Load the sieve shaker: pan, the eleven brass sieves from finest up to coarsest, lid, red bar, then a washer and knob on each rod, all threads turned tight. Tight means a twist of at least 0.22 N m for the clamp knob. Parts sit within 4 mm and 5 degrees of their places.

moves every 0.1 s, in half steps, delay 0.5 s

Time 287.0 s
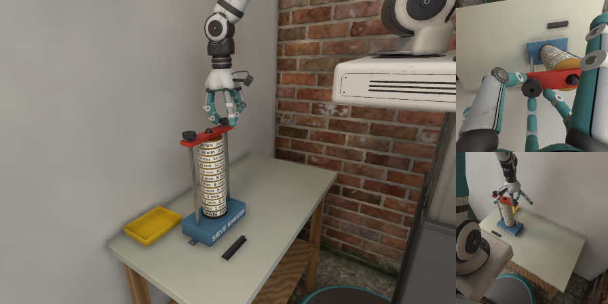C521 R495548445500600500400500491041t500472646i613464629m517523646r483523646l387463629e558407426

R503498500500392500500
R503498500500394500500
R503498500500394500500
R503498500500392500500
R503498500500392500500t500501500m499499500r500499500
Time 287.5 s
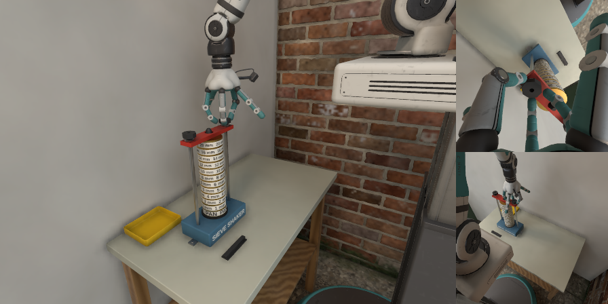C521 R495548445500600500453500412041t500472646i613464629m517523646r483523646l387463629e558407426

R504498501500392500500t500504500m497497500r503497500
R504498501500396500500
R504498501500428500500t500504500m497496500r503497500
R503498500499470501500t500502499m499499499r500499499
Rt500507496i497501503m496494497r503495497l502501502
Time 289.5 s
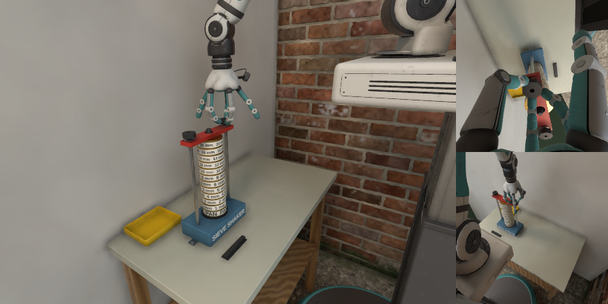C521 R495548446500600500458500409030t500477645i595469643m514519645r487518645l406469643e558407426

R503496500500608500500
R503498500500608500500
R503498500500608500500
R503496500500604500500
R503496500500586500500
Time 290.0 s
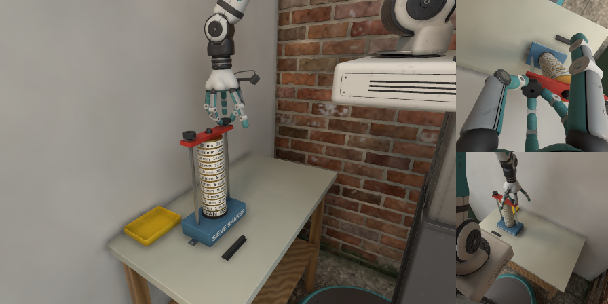C521 R495548446501600500401501486030t500477645i594470644m514519645r486518645l409470645e558407426

R503498500500568503500
R503498500500560503500
R503496500500558500500
R501496499500558500500
R501498499500558500500
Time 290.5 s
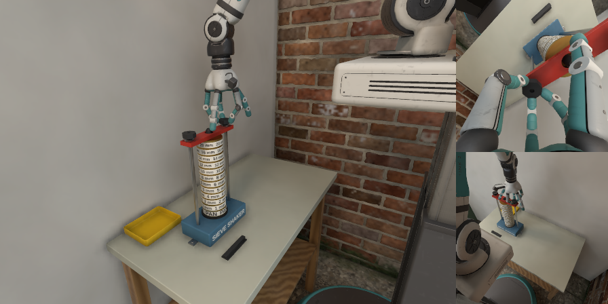C521 R496548446501600500429501571030t500477645i594470644m514519645r487518645l410471645e558407426

R501496499500560500500
R500496500500560500500t500518490m485487490
R500498500499558501500
R500496500499558501500r506485492
R500496500500560500500
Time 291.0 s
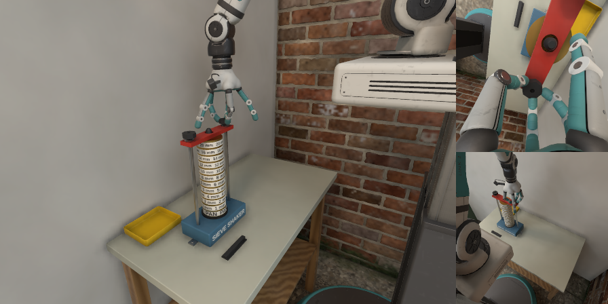C521 R496549446500600500476500597030t500477645i594470644m516519646r488519645l410471645e558407426

R500498500501558501500m482488489r504483492
R503498500499478501500
Rt501518490m480488489r501482492
R501498501t501518490m484485489
Rt501518490m489484490r506484491
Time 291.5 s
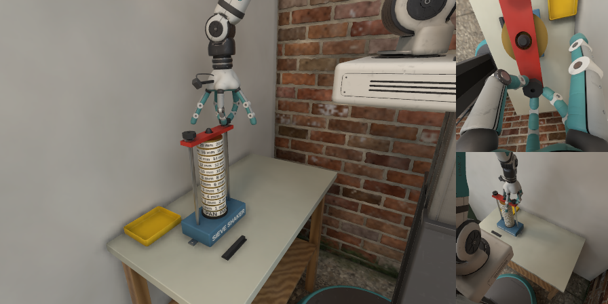C521 R496548445501600499528500596031t500477645i594470644m518518646r491521645l410471645e558407426

hold
R504498499501500501500t500509495m495492496r504492496
R504498499503498500500t500501500m499500500r500500501
Rt500499500m500501500r499500500
R503498500500498500500r499500500
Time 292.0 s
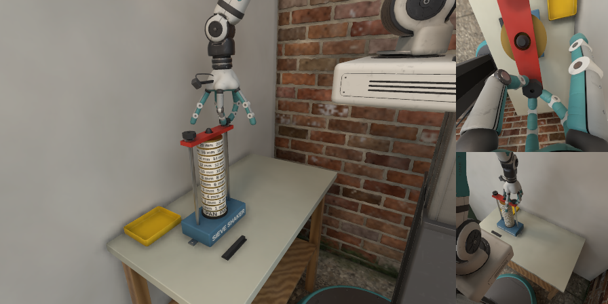C521 R496549445500600499518501598030t500477645i594470644m512521645r488519645l410471645e558407426

Rt500499499m500500499r499500499
R504498501500498500500m500500499r499500499
Rt500495500i501500499m503503500r497504500l499500499
R503498500501496501500t500489501i510497493m507507500r493508501l488496493
R503492500t500489501i511496493m508507500r493509501l485495491
R503482500t500492501i512495491m506505501r494506501l485495490
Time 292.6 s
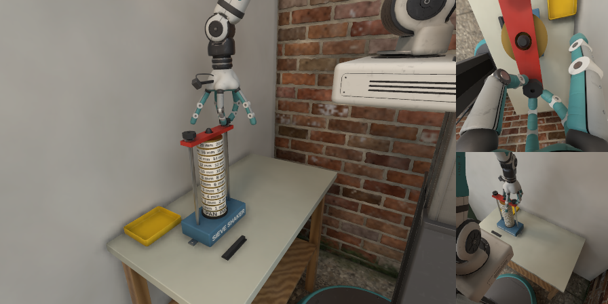C521 R496548445500600500517500599034t500476645i594470644m513523646r487521646l410471645e558407426

R504464501i511496491m504502501l488496491
R506444503l491497493
R513434507i506498495l494498495
R524436512l497499497
R541450524
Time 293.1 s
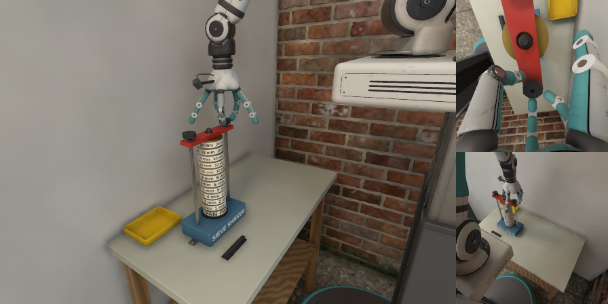C521 R496548445500600501515499599053t500465646i603467638m519529646r480528646l399467639e559406425

R560466536l498499498
R575480546l497499498
R584490549l496499496
R578496546l498500498
R564498538
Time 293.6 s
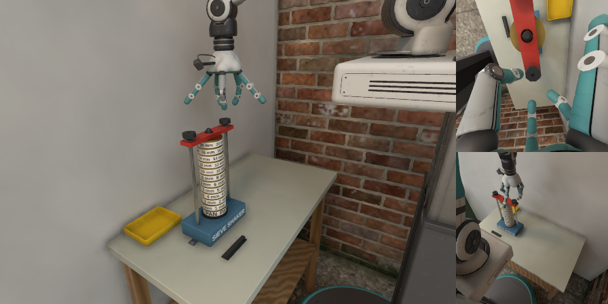C521 R499533447499600501515499599058t500463646i613463629m522530647r478530646l389464631e571400423

R548498528
R533498518
R518500510
hold
hold
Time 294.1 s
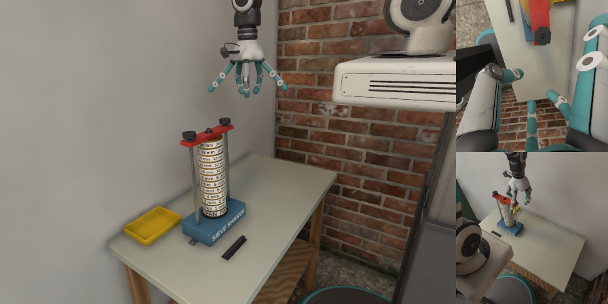C521 R518530459499600500515500599058t500463646i612463630m522530647r478530646l387463629e583396423

R503498500
hold
hold
hold
hold
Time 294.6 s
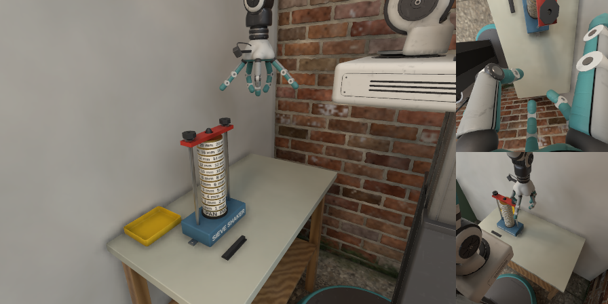C521 R524530462500600501515499599058t500463646i612463630m522530647r478530646l387464629e585395423

hold
hold
hold
hold
hold
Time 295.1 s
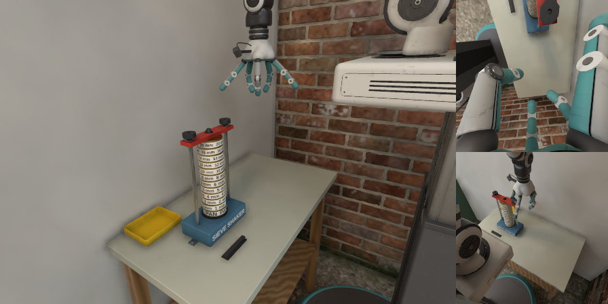C521 R524530462500600501515499599058t500463646i612463630m522530647r478530646l387464629e585395423

hold
hold
hold
hold
hold
